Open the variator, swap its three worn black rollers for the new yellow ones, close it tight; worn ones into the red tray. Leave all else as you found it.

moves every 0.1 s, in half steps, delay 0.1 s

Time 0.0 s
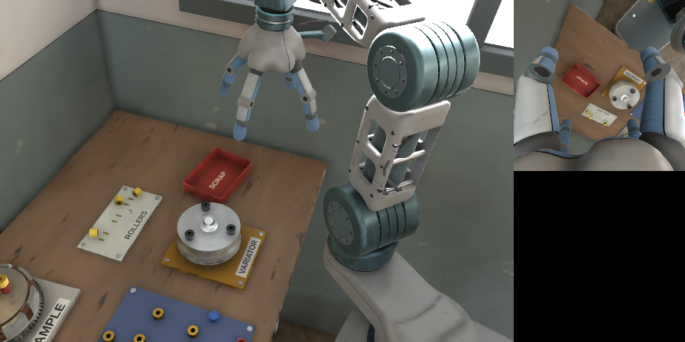C543 R508628432500600500449500414160t500407658i593500658m500593658r407500658e549571377

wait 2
R498500502500502500500
R496500504500506500500e504500508
R494502508500512500500e507500516
R494504512500516500500e509498520
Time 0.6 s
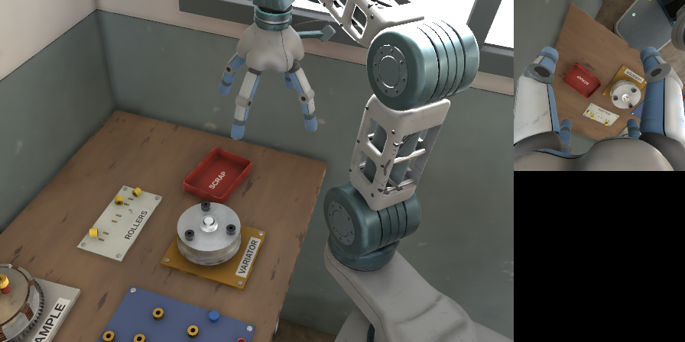C543 R507628432500600500447500415160t500407658i593500658m500593658r407500658e549571378

R490504512500520502500e511500524
R486504512500524502500e513500526
R486506512498526500500e513500530
R484510509498530500500e513500530
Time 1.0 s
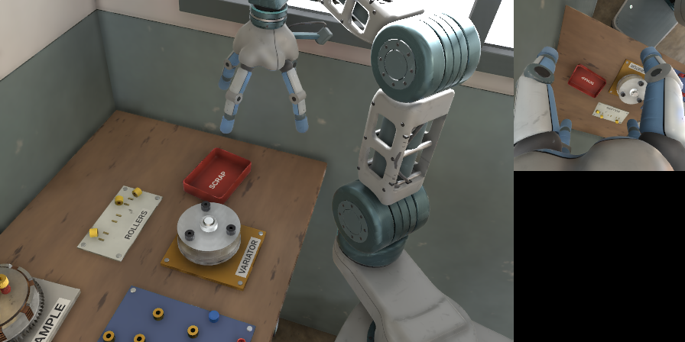C543 R505628435500600500434499425160t500407658i593500658m500593658r407500658e551572383

R482510507500532502500e515502531
R482510503500536502500e515504531
R480512499500536500500e515504529
R480514493498538500500e513504524
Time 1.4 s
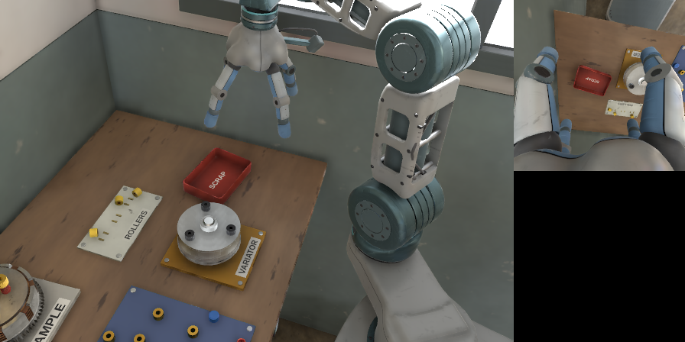C543 R501630436499600499418499443160t500407658i593500658m500593658r407500658e554572389

R480514487500538500500e513504520
R481514481500538500500e513506516
R483516475500538500500e512508510
R483516471500536500500e510508506
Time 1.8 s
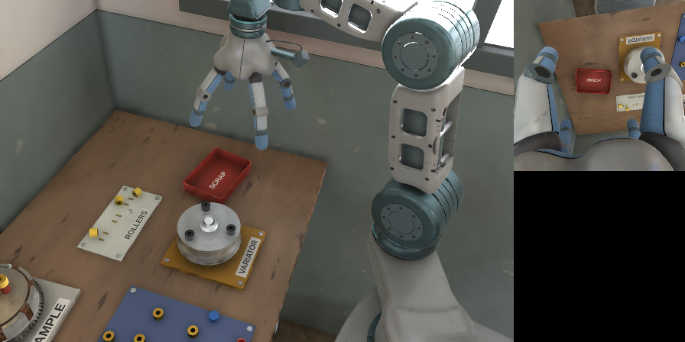C543 R497633433500600499405499468160t500407658i593500658m500593658r407500658e557573394

R483518469500534500500e508508502
R485518465500532500500e506508498
R487516466500530500500e506508494
R489514466500528500500e506508494
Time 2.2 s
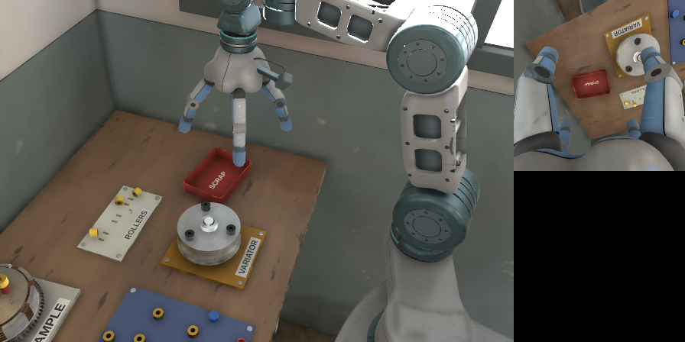C543 R494636427500600499400500493160t500407658i593500658m500593658r407500658e558575394

R491512468500524500500e508506492
R493510470502520500500e504508490
R495508476500516500500
R497506482500510500500
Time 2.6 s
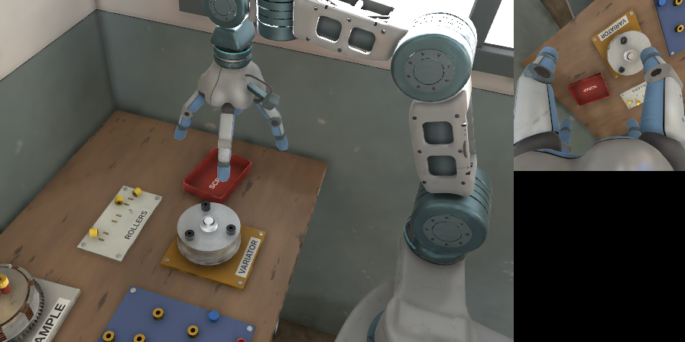C543 R492639419500600500401500511160t500407658i593500658m500593658r407500658e559577392

R498504490500506500500
hold
hold
hold
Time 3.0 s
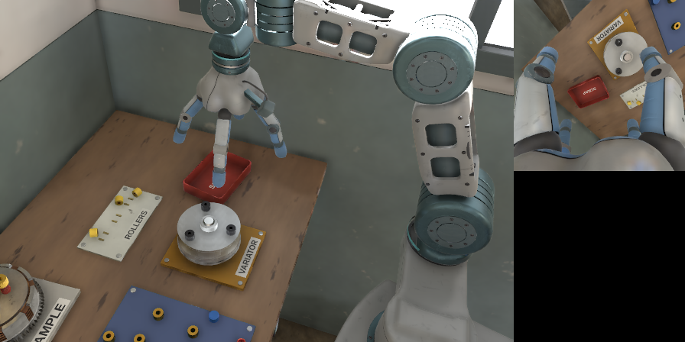C543 R492640418500600500401500514160t500407658i593500658m500593658r407500658e559577392

R498486498500526500500t500508500i492500500m500492500r508500500
R494476494500552500500t500512500i488500500m500488500r512500500
R482484487500570500500t500511500i489500500m500489500r511500500
R475504479500580500500t500511499i490500499m500490499r510500499
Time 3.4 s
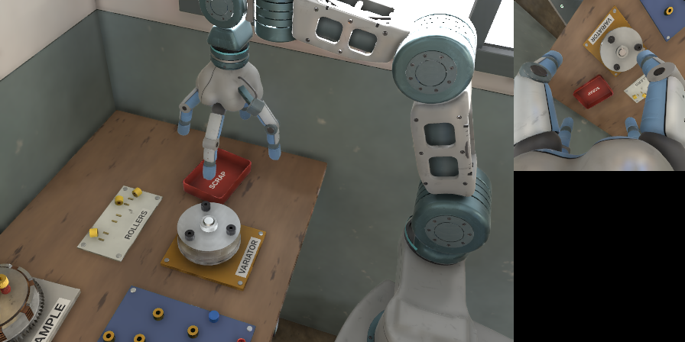C543 R491637417500600500407500537150t500416658i585500658m500585658r415500658e559576392

R471524477500588500500t500511500i489500500m500489500r511500500
R475538477500594500500t500511500i489500500m500489500r511500500
R477544481500598500500t500512500i489500500m500489500r512500500
R479548483500600502500t500512500i489500500m500489500r511500500
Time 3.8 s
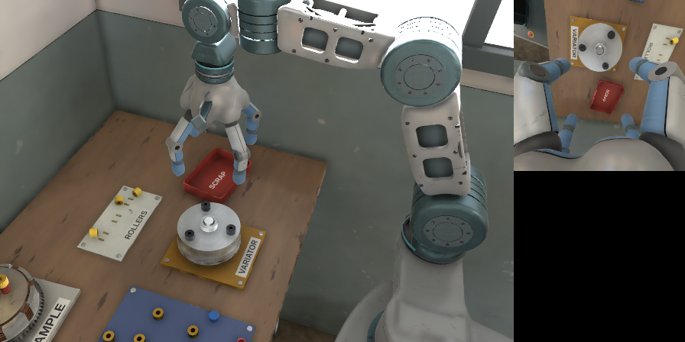C543 R486642413501600500449500586125t500429658i573500658m500573658r427500658e554577391

R482550485500598502500t500511500i489500500m500489500r511500500
R488550488500598502500t500512500i489500500m500489500r511500500
R490552492500598502500t500512500i489500500m500489500r511500500
R492552494500596500500t500512500i489500500m500489500r511500500e492514502
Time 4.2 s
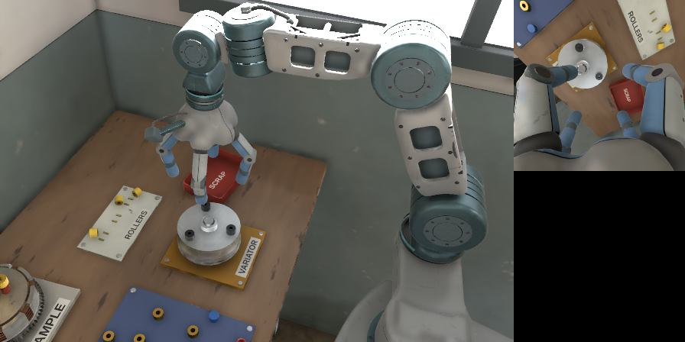C543 R482654410500600500526500597094t500446658i559500658m500559658r442500658e551579391

R496544496500582500500t500512500i488500500m500488500r512500500e492514500
R498532498500562500500t500512500i488500500m500488500r512500500e496508500
R498516498500534502500t500513500i488500500m500488500r512500500e498502500
R500508500t500513500i487500500m500487500r513500500
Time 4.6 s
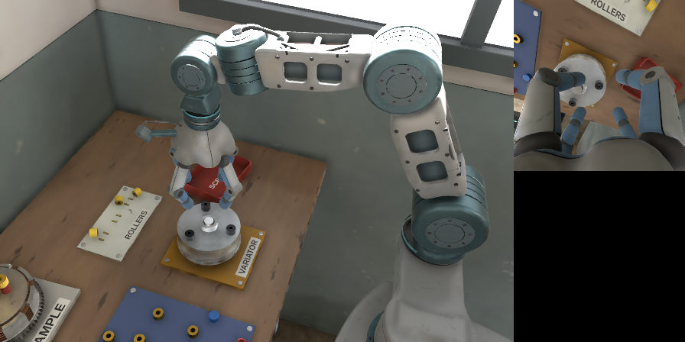C543 R481661409500600500565500576070t500458658i547500658m500547658r453500658e549581391

Rt500513500i487500500m500487500r513500500
R500498500500500500500t500513500i487500500m500487500r513500500
R500498500t500506500i487500500m500487500r513500500
Rt500506500i488500500m500488500r512500500
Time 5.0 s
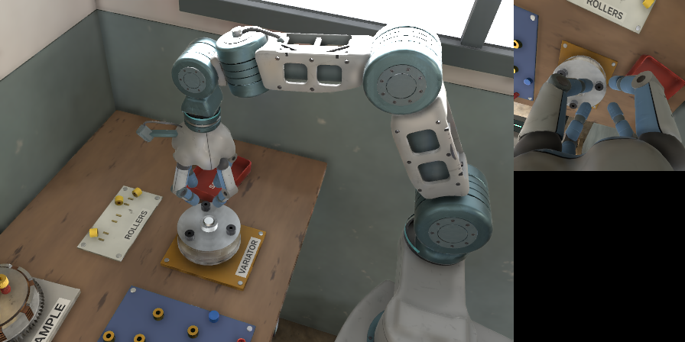C543 R481661409500600500567500574036t500475658i531500658m500531658r470500658e549581391

Rt500504498i494500498m500494498r506500498
Rt500502499i498500499m500498499r502500499
R500502500t500502499i497500499m500497499r503500499
R500504500t500502500i495500499m500495499r505500499
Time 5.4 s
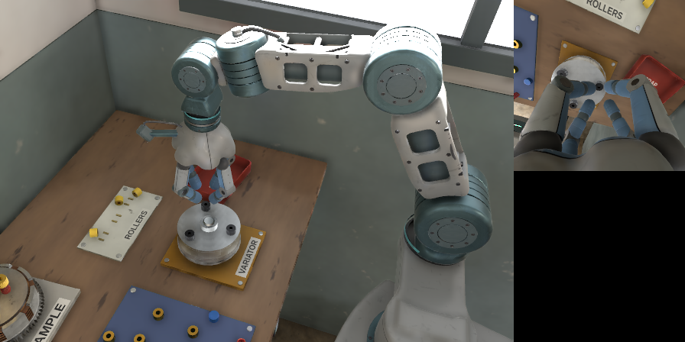C543 R481661409500600500567500575027t500478657i524500657m500524657r476500657e549581391

R500506500t500502501i496500501m500496501r504500501
R500506500t500499500i501500500m500501500r499500500
R500508498t500502499i497500499m500497499r503500499
R500508498t500501500i499500500m500499500r501500500
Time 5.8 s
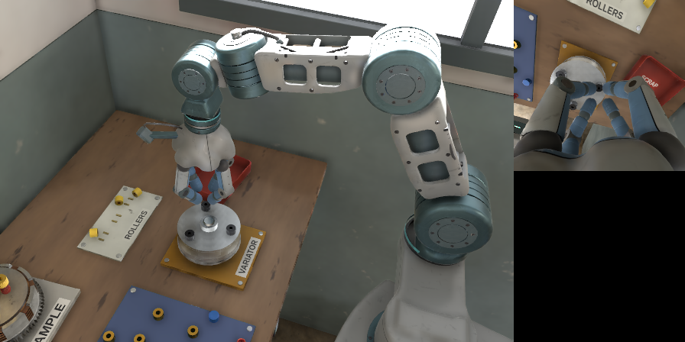C543 R481663409500600500567500575023t500480657i521500657m500521657r479500657e549581391

R500506500t500503500i495500499m500495499r505500499
R500506500t500502500
R502506500i497500499m500497499r503500499
R500508500t500498501i502500501m500502501r498500501
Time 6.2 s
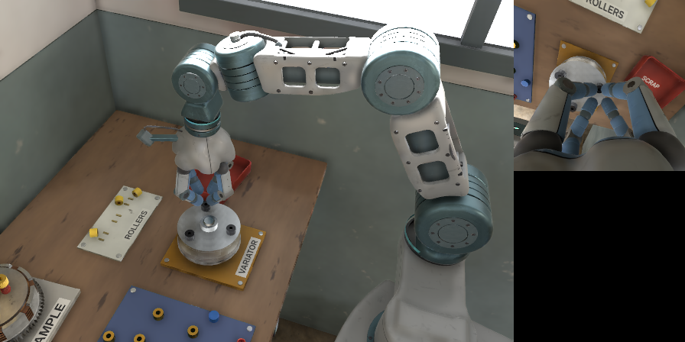C543 R481664409500600500567500575016t500482657i517500656m500517656r483500656e549581391

R500506500t500498501
R500506500
R500506500
R500508500
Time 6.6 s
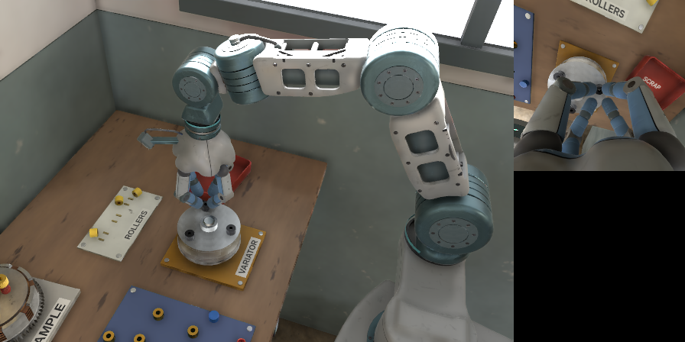C543 R481665409500600500567500575020t500481657i519500657m500519657r481500657e549582391

R500508500
R500506500
R500506500
R500506500
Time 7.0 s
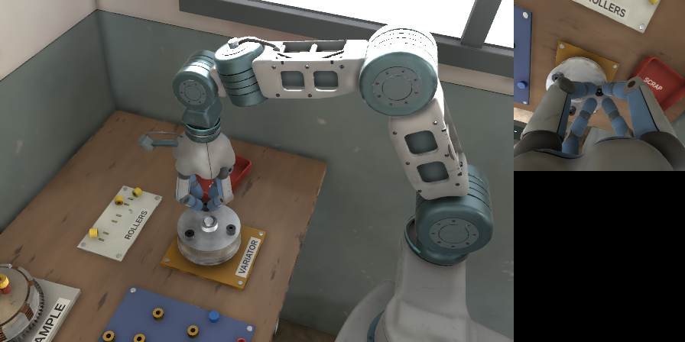C543 R481667409500600500567500575020t500481657i519500657m500519657r481500657e548582391

R500508500
R500508500
R500512500
R500516500
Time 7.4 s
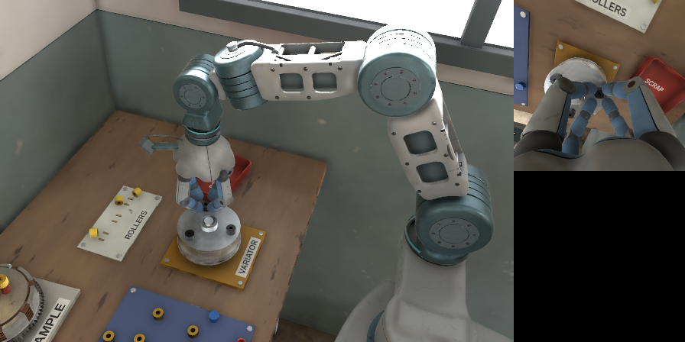C543 R481668409500600500567500575020t500481657i519500657m500519657r481500657e548582391

R500514500
hold
hold
Rt500504500i496500500m500496500r504500500
R502504500500498500500
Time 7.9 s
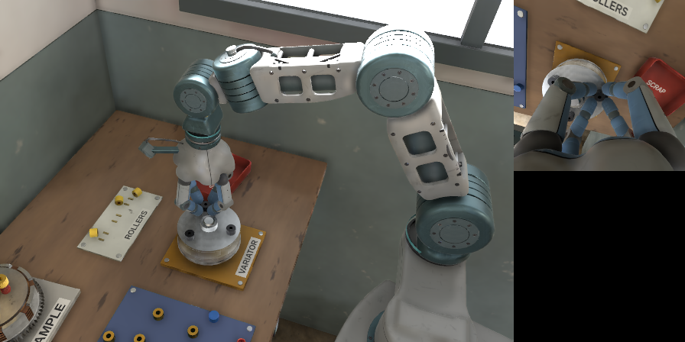C543 R481670409500600500567500575019t500481657i519500657m500519657r481500657e547583392

R502506502500496500500
R500506500500494500500t500503498i494500497m500494497r506500497
R500506500500488498500t500512493i481500489m500481489r519500489
R500506502500480500500t500519488i471500480m500470480r529500480
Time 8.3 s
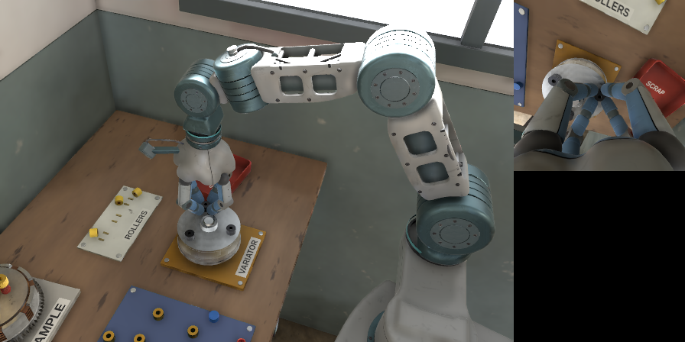C543 R481670409500600500564500577014t500484657i517500657m500517657r483500657e548582392

R500504502500468500500t500520488i470500479m500469479r530500479
R500504502500454500500t500519488i470500479m500469479r531500479
R500502500500428500500r530500479
R500502500500406500500
